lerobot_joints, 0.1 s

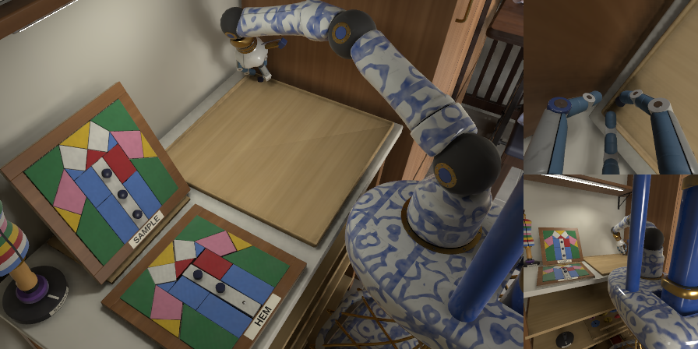R joints 17 67 30 49 -63 68 -85, 722 -186 42, 14 -50 -85, -20 83 -52, 31, tips 0 -23 147, 20 12 147, -20 12 147. Torso joints 526. Base. Camera -59 680 845, 46 -51 -73, -75 -66 -1
{"j1.pos": 17.3, "j2.pos": 67.0, "j3.pos": 30.2, "j4.pos": 49.1, "j5.pos": -63.1, "j6.pos": 68.4, "j7.pos": -85.2, "grip.pos": 22, "thumb_x.pos": 0.0, "thumb_y.pos": -23.5, "thumb_z.pos": 146.5, "index_x.pos": 20.2, "index_y.pos": 12.0, "index_z.pos": 146.8, "middle_x.pos": -20.1, "middle_y.pos": 11.8, "middle_z.pos": 146.9, "t1.pos": 526.4, "forward.pos": 0.0, "left.pos": 0.0, "turn_left.pos": 0.0}

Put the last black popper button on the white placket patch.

{"j1.pos": 16.7, "j2.pos": 68.0, "j3.pos": 29.8, "j4.pos": 47.3, "j5.pos": -62.8, "j6.pos": 69.8, "j7.pos": -84.8, "grip.pos": 22, "thumb_x.pos": 0.0, "thumb_y.pos": -23.6, "thumb_z.pos": 146.5, "index_x.pos": 20.3, "index_y.pos": 12.2, "index_z.pos": 146.8, "middle_x.pos": -20.3, "middle_y.pos": 11.8, "middle_z.pos": 146.8, "t1.pos": 526.5, "forward.pos": 0.0, "left.pos": 0.1, "turn_left.pos": 0.0}
